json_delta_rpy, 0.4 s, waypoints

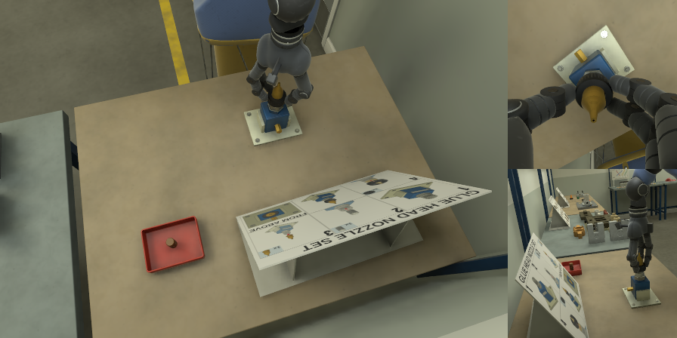R 500 4 140, 0 1 -100, -50 -87 -1, 36, tips 0 -30 176, 15 29 178, -15 29 177. Camera 941 -115 763, -38 6 -92, 10 99 2

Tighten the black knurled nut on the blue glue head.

{"arm": {"position": {"x": 0.7, "y": -1.0, "z": -0.2}, "rotation": {"roll": -0.1, "pitch": 0.6, "yaw": -43.8}, "grip": 0.14, "thumb": {"thumb_x": 0.0, "thumb_y": 10.1, "thumb_z": -3.0}, "index": {"index_x": 0.0, "index_y": -7.6, "index_z": -1.8}, "middle": {"middle_x": 0.0, "middle_y": -6.7, "middle_z": -1.8}}}
